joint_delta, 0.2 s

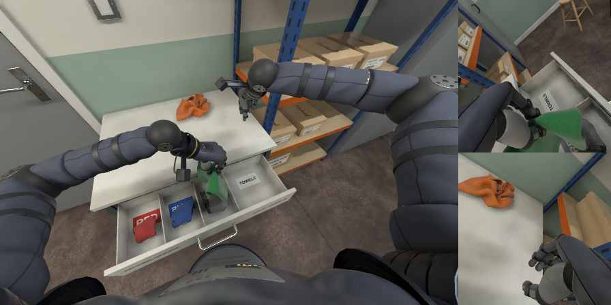R joints 97 35 -94 101 -119 75 -109, 598 -105 982, 0 0 -100, 100 1 0, 24, tips 15 27 124, 21 66 125, 4 67 125, -13 67 121, -28 68 110. L joints 64 39 -71 125 70 -66 7, 396 15 908, 0 0 -100, -26 96 0, 4, tips 15 -31 125, 21 -51 126, 7 -49 126, -13 -47 122, -27 -49 110. Torso joints 651. Base. Head -5 52. Camera 125 -7 1355, 61 -5 -79, -9 -100 0

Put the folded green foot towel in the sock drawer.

R500500500500500500500499t500500500i500500500m500500500r500500500l500499500 L484478485491457505528496t505460481i498523489m498513493r500500500l500500500 B500500500 E500500
